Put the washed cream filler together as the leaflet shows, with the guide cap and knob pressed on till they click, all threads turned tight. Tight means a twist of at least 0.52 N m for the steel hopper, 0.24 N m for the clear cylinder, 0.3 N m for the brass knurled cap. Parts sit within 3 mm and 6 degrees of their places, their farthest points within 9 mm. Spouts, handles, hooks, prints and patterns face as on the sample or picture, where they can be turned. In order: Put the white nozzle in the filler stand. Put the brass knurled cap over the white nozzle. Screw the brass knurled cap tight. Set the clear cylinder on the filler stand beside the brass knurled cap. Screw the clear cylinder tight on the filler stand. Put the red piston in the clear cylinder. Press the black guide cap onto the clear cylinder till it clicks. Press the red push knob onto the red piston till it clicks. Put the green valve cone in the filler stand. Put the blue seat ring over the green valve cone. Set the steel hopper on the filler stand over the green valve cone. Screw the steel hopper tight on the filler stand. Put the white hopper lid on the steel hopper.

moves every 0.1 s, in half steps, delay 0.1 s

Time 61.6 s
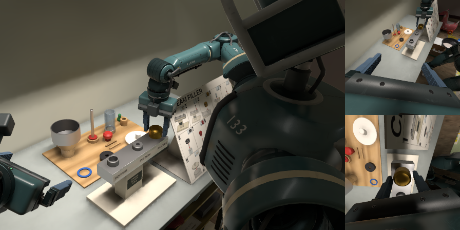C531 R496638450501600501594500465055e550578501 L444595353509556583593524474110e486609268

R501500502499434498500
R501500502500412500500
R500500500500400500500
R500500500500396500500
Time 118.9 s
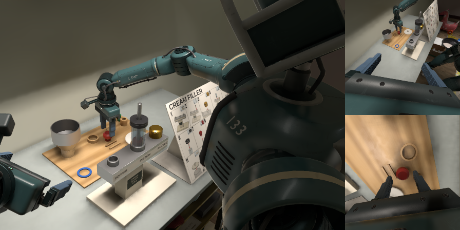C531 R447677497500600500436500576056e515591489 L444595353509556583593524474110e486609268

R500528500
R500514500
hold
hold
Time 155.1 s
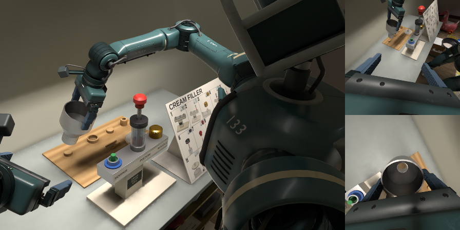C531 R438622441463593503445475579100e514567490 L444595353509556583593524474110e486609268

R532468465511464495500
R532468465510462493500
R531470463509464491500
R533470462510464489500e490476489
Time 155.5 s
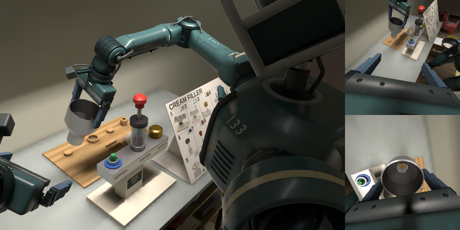C531 R445616434467594500424473559100e514564489 L444595353509556583593524474110e486609268

R532468465509466487500e486474485
R532468465507466488500e486478485
R534470464507466486500e487478486
R536470463507466486500
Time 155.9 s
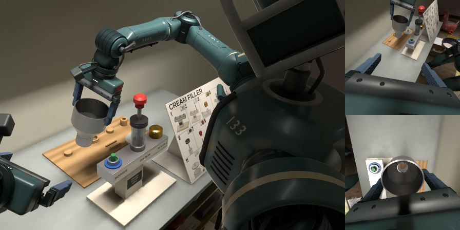C531 R452610426476597499409478536100e511559486 L444595353509556583593524474110e486609268

R536470463506466484500
R537470462506466484500
R538474460506466484500
R540480459504468485500
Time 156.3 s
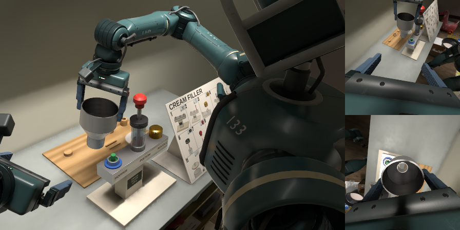C531 R460604419488599499401488510100e507555481 L444595353509556583593524474110e486609268

R537488460504472485500
R527502472501480488500
R515514484501488493500
R506512495501494497500
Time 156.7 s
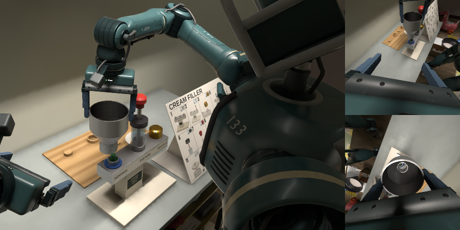C531 R467603412498600500400498492100e503555478 L444595353509556583593524474110e486609268

hold
R502498499
hold
hold
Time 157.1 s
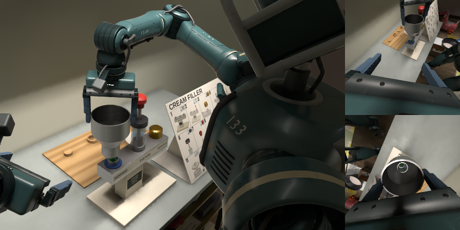C531 R467605411499600500401499490100e503555477 L444595353509556583593524474110e486609268

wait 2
R503504507499500498500
R508512512496502497500
R507516510
R503518505
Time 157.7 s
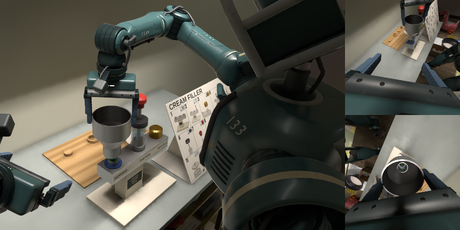C531 R468607413500600499400500491100e504557480 L444595353509556583593524474110e486609268

R501518502
R500520500
R500518500
R500516500500504500500
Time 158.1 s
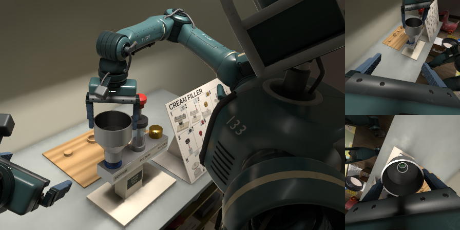C531 R468611413500600499400500491100e504559480 L444595353509556583593524474110e486609268

R500508500500526500500
R502502499500554500500e502490499
R502502499500580500500
R502502499500596500500
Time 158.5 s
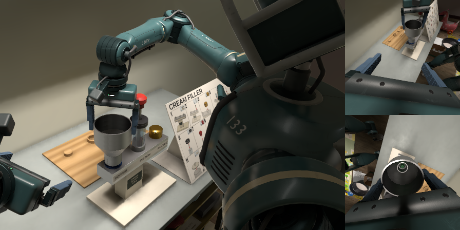C531 R468613413500600499402500518100e504558480 L444595353509556583593524474110e486609268

R502502499500604500500e504486500
R502502499500606500500
R502502499500608500500
R502502499500608500500
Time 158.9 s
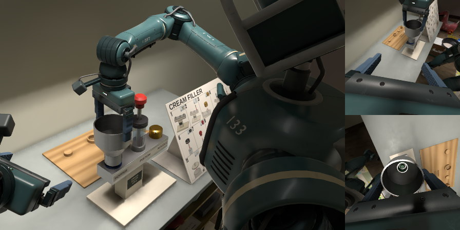C531 R468613413499600499441500581100e504556479 L444595353509556583593524474110e486609268

R503502501500604500500e503486496
R503502501500606500500
R503502501500606500500
R503502501500608500500e502484495
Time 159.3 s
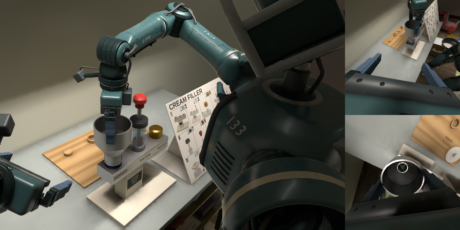C531 R468613413499600500515500599100e505553479 L444595353509556583593524474110e486609268

R503502501500606500500
R503502501500606500500
R503502501500606500500
R503502501500604500500e502484495
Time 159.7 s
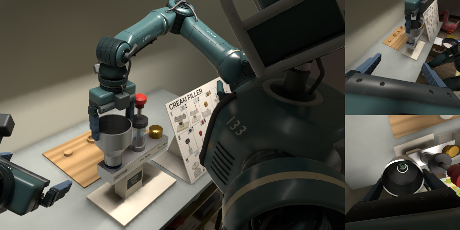C531 R468613413500600501580500560100e505550478 L444595353509556583593524474110e486609268

R503502501500590500500
R503502501500572500500
R503500501500540500500
R503500501500514500500
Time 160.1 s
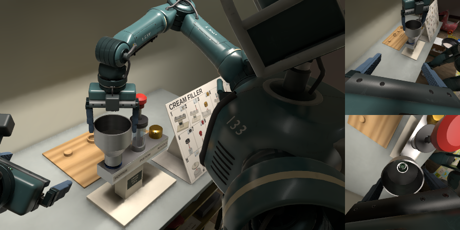C531 R468613413501600501600499504100e505548477 L444595353509556583593524474110e486609268

R503500501500502500500
hold
R503504501500500500510
hold
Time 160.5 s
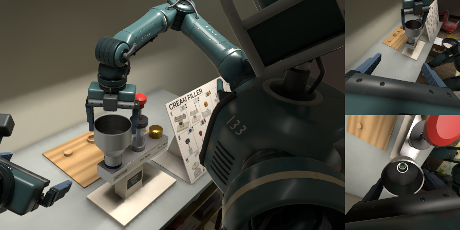C531 R468613413501600501600499501101e505548477 L444595353509556583593524474110e486609268

R500502500
hold
R500500500500494500500
R500498500500472500500
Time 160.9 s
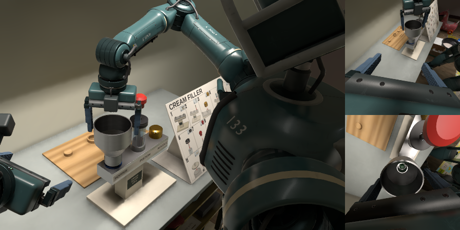C531 R468614413501600501600499502110e505548477 L444595353509556583593524474110e486609268

R500498500500444500500
R498498501500416500500e499508503
R500500500500400500500
R500500500500394500500
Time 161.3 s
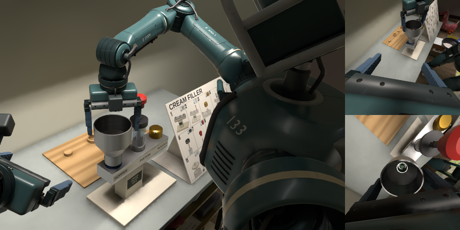C531 R468613414500600501589500547110e505550478 L444595353509556583593524474110e486609268

R500500500500390500500
R499500498500392500500e499508503
R499500498500392500500
R500500500502392499500
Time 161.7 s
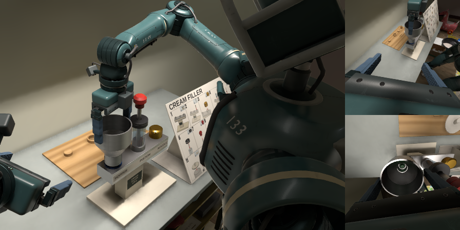C531 R468613413499600500528500596110e505553479 L444595353509556583593524474110e486609268

R500502500502392499500
R499500498500390500500
R500500500499390498500
R500500500500390500500e498510501
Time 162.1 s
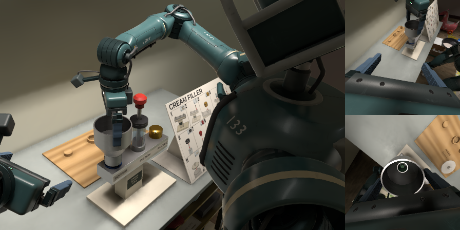C531 R468613413499600500451500587110e504557480 L444595353509556583593524474110e486609268

R500500500500390500500
R500500500500390500500
R500500500500392500500
R500500500500390500500e498508501
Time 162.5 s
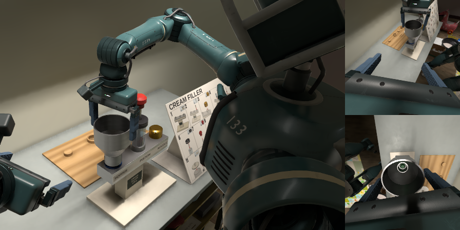C531 R468613413499600499403500525110e504559480 L444595353509556583593524474110e486609268

R502500499500392500500
R502500499502392499500
R500500500502390499500
R500500500499390498500
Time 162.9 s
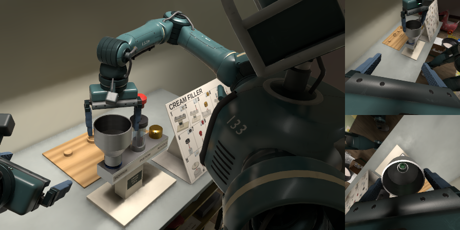C531 R468613413500600499415500448110e503561480 L444595353509556583593524474110e486609268

R500502500499390498500e497508499
R501500502500390500500
R500500500500392500500
R500500500500390500500
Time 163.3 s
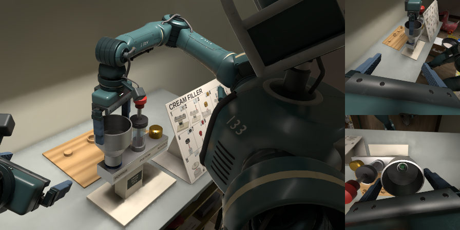C531 R468613413501600499478499402110e503564480 L444595353509556583593524474110e486609268

R500500500500394500497e496504497
R503500501502408499500
R502500499500428500500
R500500500500458500497
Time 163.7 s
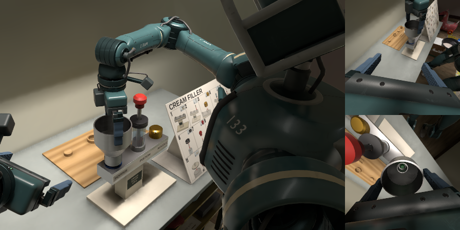C531 R469613413501600500548500412107e502565480 L444595353509556583593524474110e486609268

R498500501500484500500
R500500500500498500497
R500500500500506500500
R500500500500528500497
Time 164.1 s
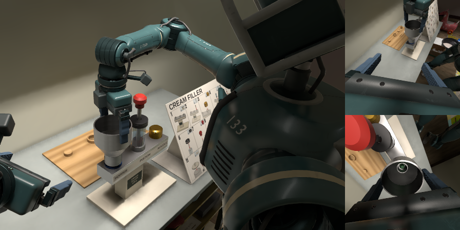C531 R468613413501600500558499418101e502565480 L444595353509556583593524474110e486609268

R500500500500556500500
R501500497500582500497e503490501
R501500497500600500500
R501500497500608500500
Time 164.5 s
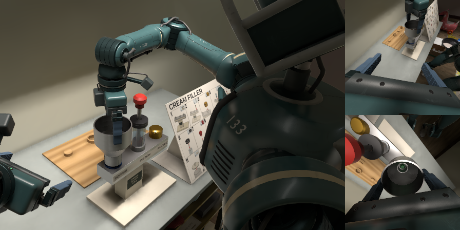C531 R468613413501600500515499401098e502564480 L444595353509556583593524474110e486609268

R501500497500610500500e505486502
R500500500501608502500
R500500500501610502500
R500500500500610500500
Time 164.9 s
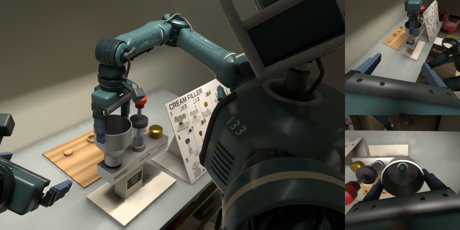C531 R468614413501600499440500420098e503562480 L444595353509556583593524474110e486609268

R500500500498610501500
R500500500498610501500e504486500
R500500500501610502500
R500500500501610502500
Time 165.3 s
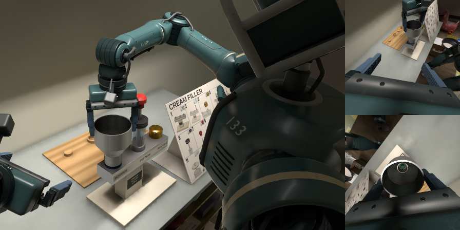C531 R468614413500600499401500488098e503559480 L444595353509556583593524474110e486609268

R501500502499608503500
R501500502499608503500e504488498
R501500502501610502500
R503500501501610502500e503484496
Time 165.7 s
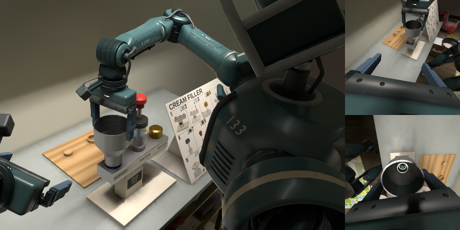C531 R468614413500600499422500563098e504557480 L444595353509556583593524474110e486609268

R503500501501610502500
R503500501500608500500
R503500501502610499500e503480496
R503500501500610500500
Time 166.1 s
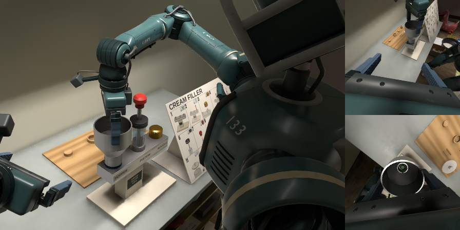C531 R468614413499600499491500600098e505554479 L444595353509556583593524474110e486609268

R503500501500610500500
R504500500500610500500
R504500500500608500500e502484495
R504500500500610500500
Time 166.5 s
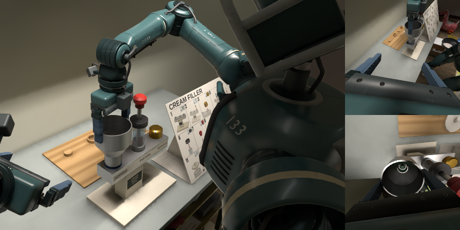C531 R468614414499600501566500575098e505551478 L444595353509556583593524474110e486609268

R504500498500606500500
R504500498500592500500
R504500498500572500500e502486495
R502500499500540500500
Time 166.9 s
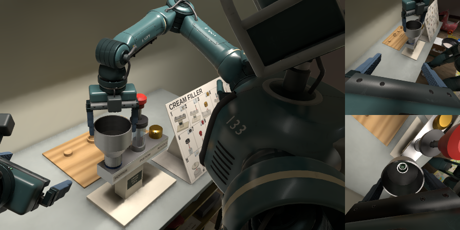C531 R468614414500600501599499514098e505549477 L444595353509556583593524474110e486609268

R502500499500514500500
hold
hold
R502500499500500500512
